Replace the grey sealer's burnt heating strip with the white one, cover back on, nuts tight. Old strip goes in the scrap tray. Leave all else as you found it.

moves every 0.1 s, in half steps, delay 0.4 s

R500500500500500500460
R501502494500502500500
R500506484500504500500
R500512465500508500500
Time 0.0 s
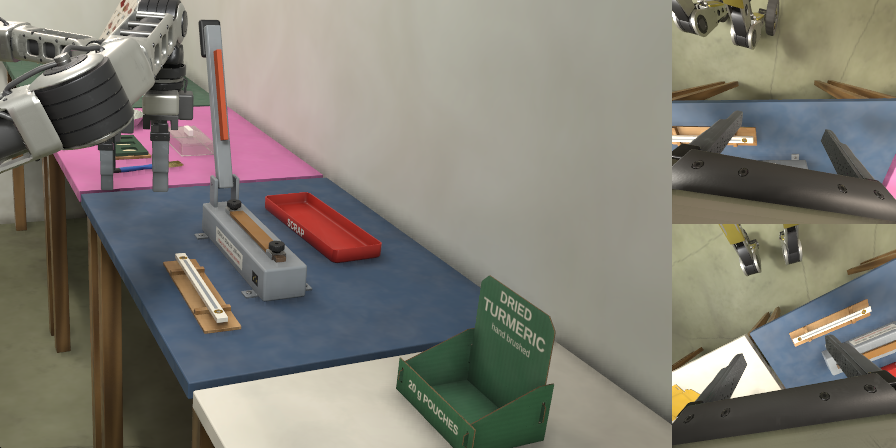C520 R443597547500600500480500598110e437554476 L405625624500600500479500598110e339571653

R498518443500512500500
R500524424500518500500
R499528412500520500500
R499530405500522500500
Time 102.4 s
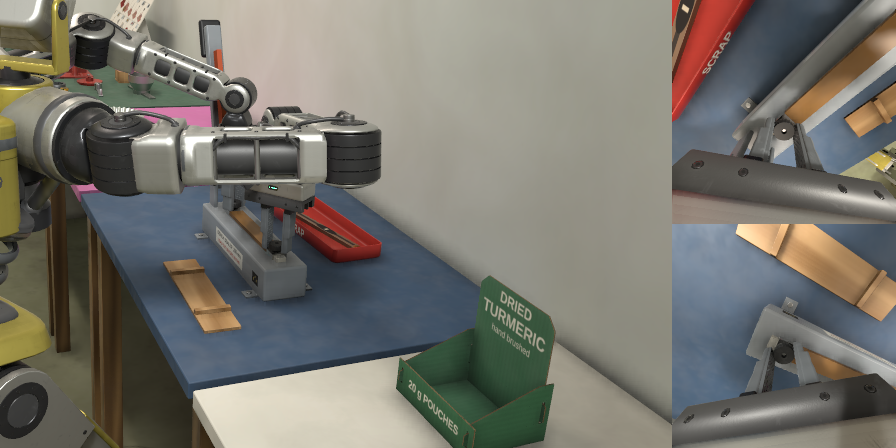C520 R484642597500600500419500558027e509578530 L460642648500600500434500425027e390569652

R500500500500612500500 L500500500500614500500
R500500500500598500510 L500500500500598500510e499506502
R500500500500520500507 L500500500500520500507
R500500500500436500500 L500500500500438500500
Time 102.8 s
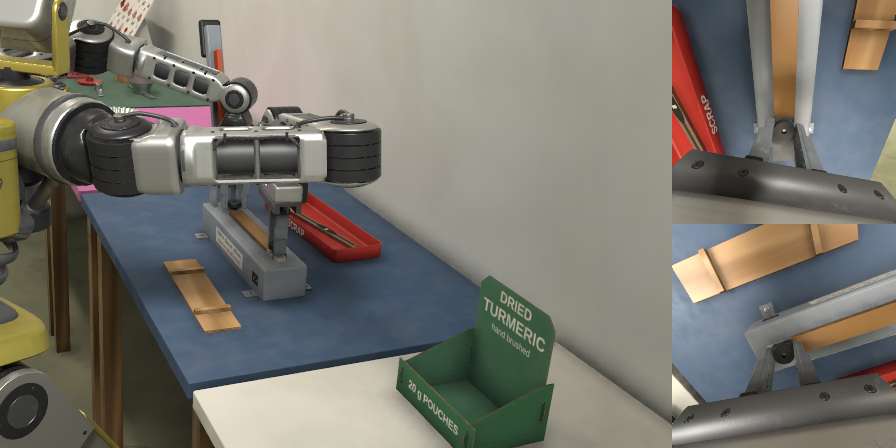C520 R484642597500600500489500599027e509578530 L460642648500600500400500498027e390571653

R500500500500396500500 L500500500500396500500e501488496
R500500500500388500500 L500500500500386500500
R500500500500386500500e500496500 L500500500500386500500e502482493
R500502500500386500500 L500500500500388500500
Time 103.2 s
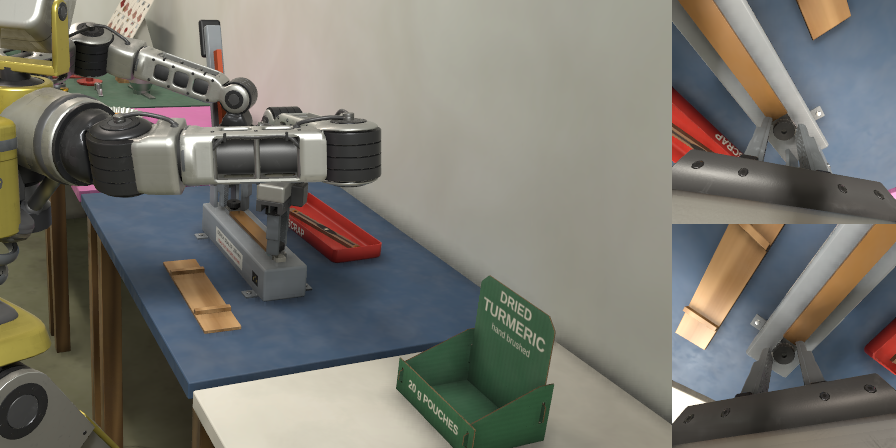C520 R484642597500600500506500600034e509578530 L460642648500600500401500517034e390572653

R500500500500388500500 L500500500500388500500
R500500500500402500490 L502500500500402500490
R500500500500480500500 L500500500500478500500e500494498
R500500500500564500500 L500500500500562498500
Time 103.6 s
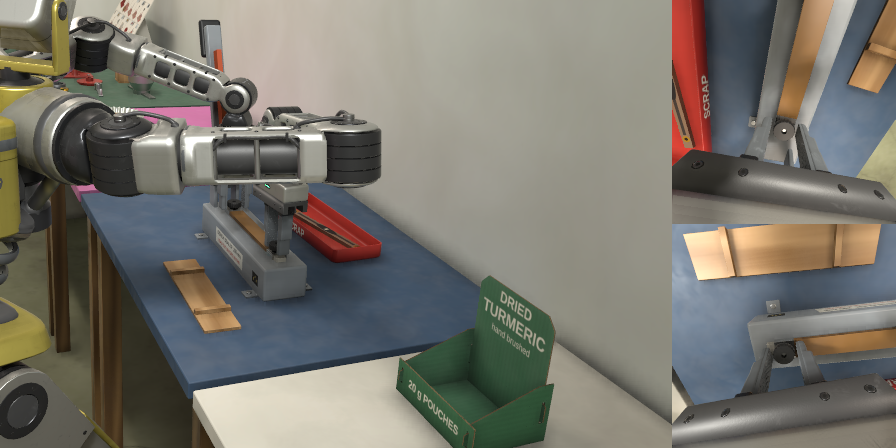C520 R484642597500600500430500572034e509578530 L460642648500600500422500438034e390569651

R500500500500604500500e499492502 L500500500500606500500
R500500500500612500500 L500500500500614500500
R500500500500614500500 L500500500500614500500e499512504
R500500500500614500500 L500500500500614500500
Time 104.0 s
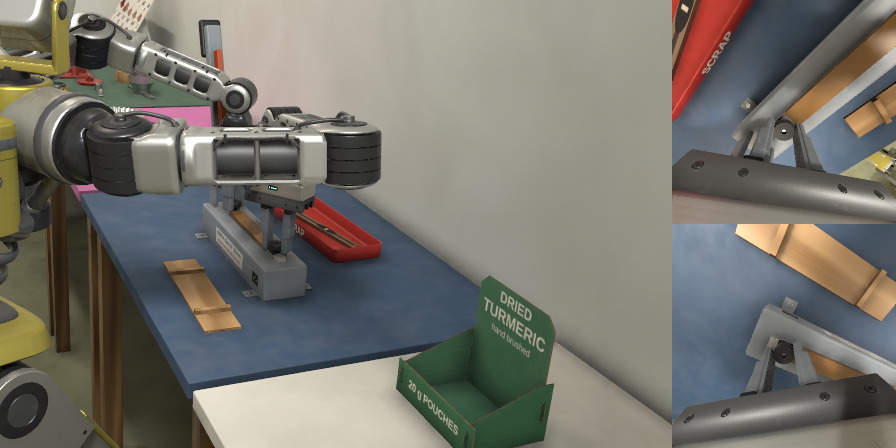C520 R484642597500600500419500559026e510579530 L460642648500600500434500425027e390568651

R500500500500614500500 L500500500500612500500
R500500500500606500500 L500500500500604500500e497506503
R500500500500566500500 L500500500500568500500
R500500500500524500500
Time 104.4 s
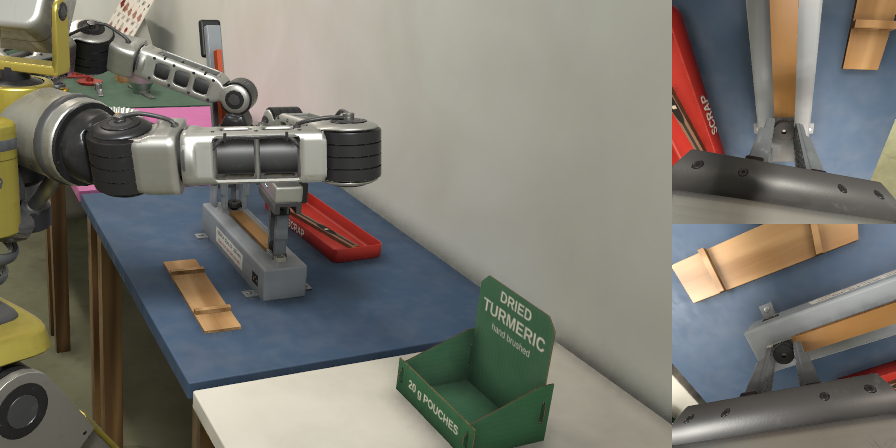C520 R484642597500600500489500599026e509578530 L460642648500600500400500499027e390571653

hold
R500500500500500500500
R500500500500492500507 L500500500498492500507
R500500500500454500500 L500500500500454500500
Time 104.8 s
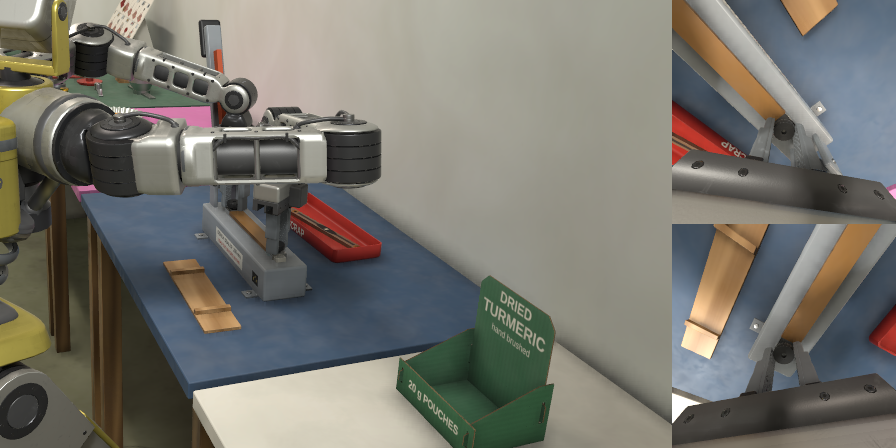C520 R484642597500600500538500592026e509578530 L460642648500600500412500548027e390573653

R500500500500412500500e500496500 L500500500500412500500
R500500500500392500500 L500498500500392500500
R500500500500388500500 L500500500500388500500e502482493
R500500500500386500500 L500500500500386500500
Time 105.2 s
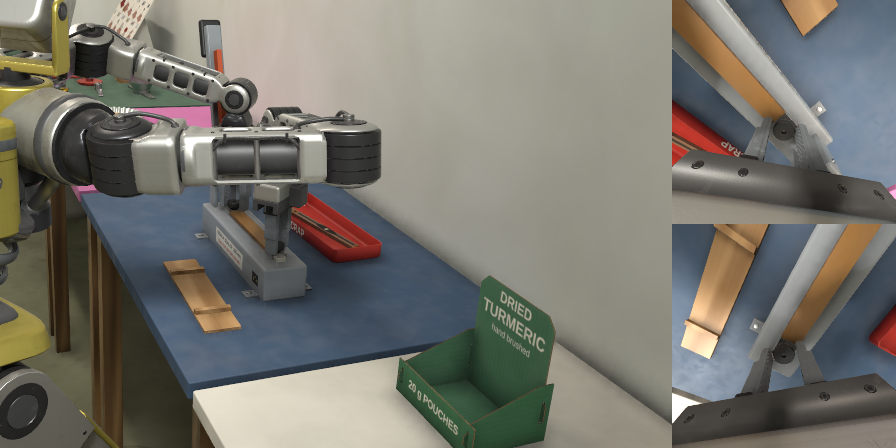C520 R484642597500600500525500597033e509579530 L460643648500600500406500535034e390573653

R500500500500386500500e500498500 L500500500500386500500
R500500500500386500500 L500500500500386500500
R500500500500402500466 L500500500500402500466
R500500500500480500500 L500500500500480500500
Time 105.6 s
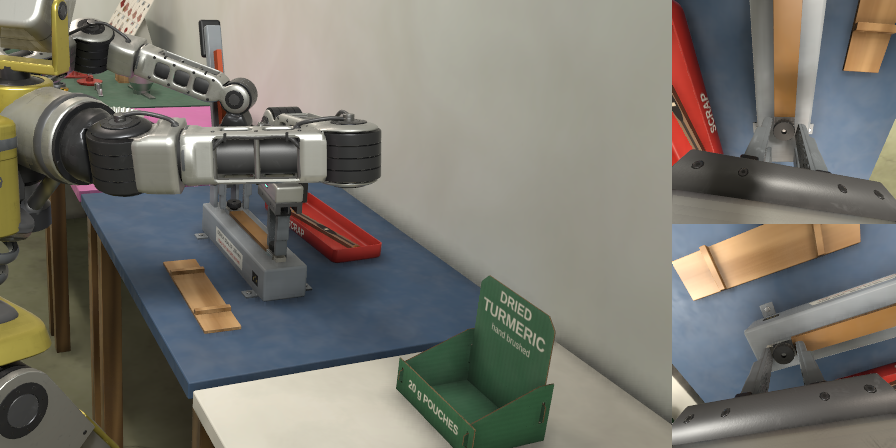C520 R484642597500600500456500590033e509578530 L460643648500600500406500465034e390570652

R500500500500564500500 L500500500500564500500e499506502
R500500500500606500500e499492502 L500500500500606500500
R500500500500612500500 L500500500500614500500
R500500500500612500500 L500500500500612500500e497510505
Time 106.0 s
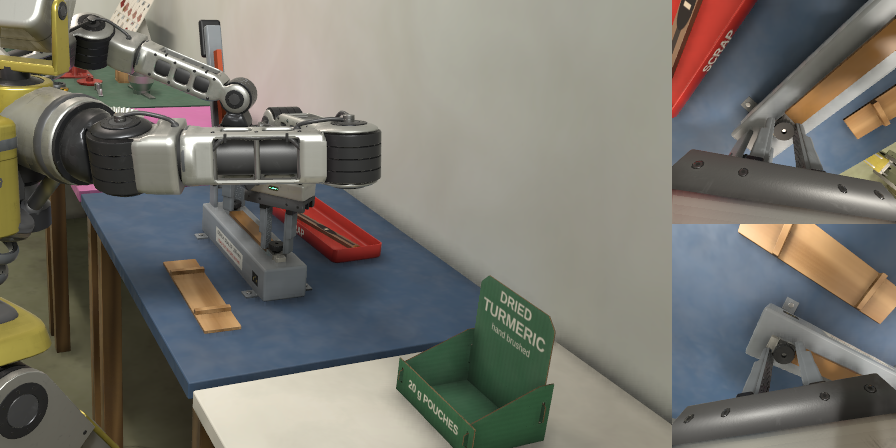C520 R484642597500600500410500543026e509579530 L460642648500600499448500415026e390569651

R500500500500614500500 L500500500500612500500
R500500500500614500500 L500500500500614500500
R500500500500608500500 L500500500500606500500e497508503
R500500500500570500500 L500500500500568500500
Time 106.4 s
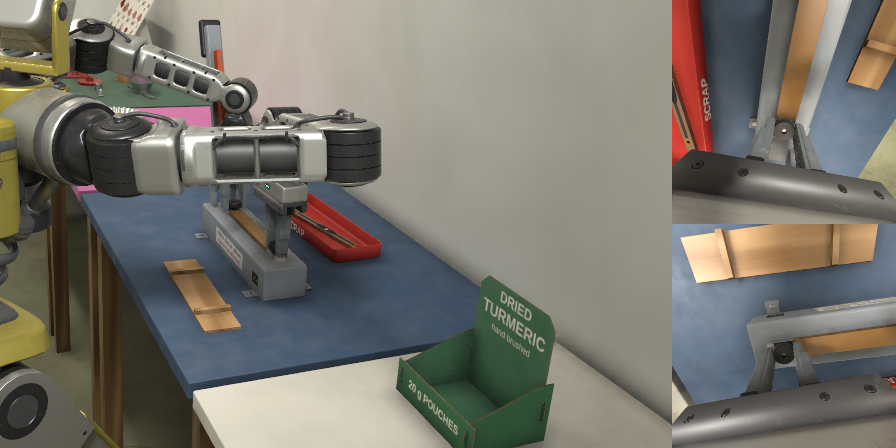C520 R484642597500600500468500595026e509578530 L460642648500600500402500478026e390571652

L500500500500528500500
R500500500500498500500 L500500500500498500500
hold
hold
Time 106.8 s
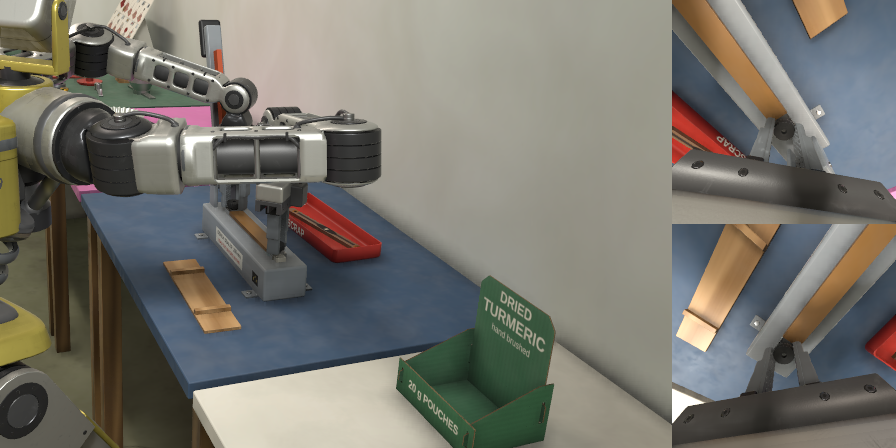C520 R484642597500600500535500594026e509578530 L460642648500600500410500544026e390573653

hold
hold
R500500500500498500510
R500500500500490500507
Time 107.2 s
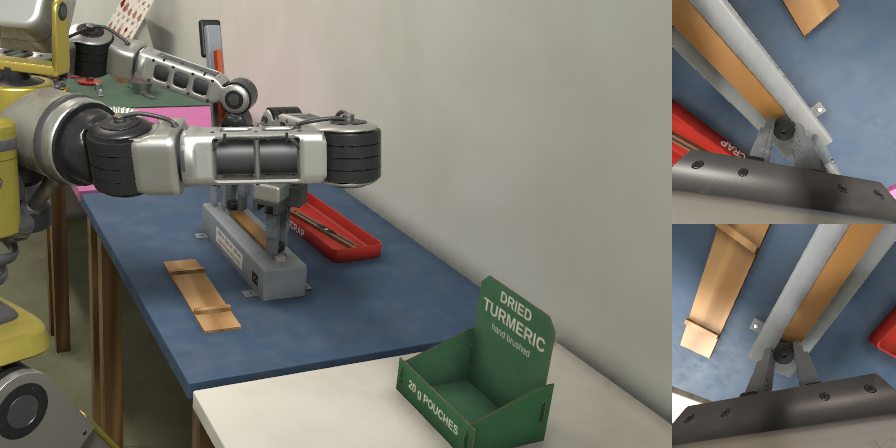C520 R484642597500600500535500594026e509578530 L460642648500600500410500544026e390573653

R500500500500452500500
R500500500500412500500
R500500500500394500500
R500500500500390500500e499494502
R500500500500390500500
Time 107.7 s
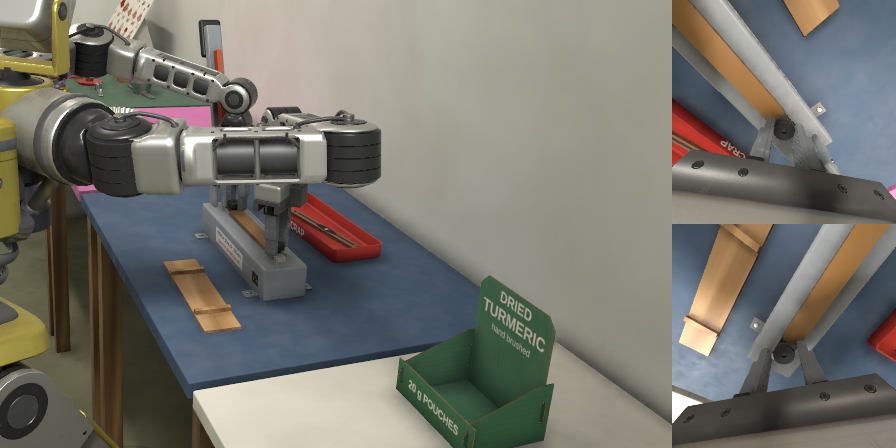C520 R484642597500600500521500598033e509579530 L460642648500600500410500544026e390573653

R500498500500388500500
R500500500500388500500
R500500500500404500466
R500500500500482500500
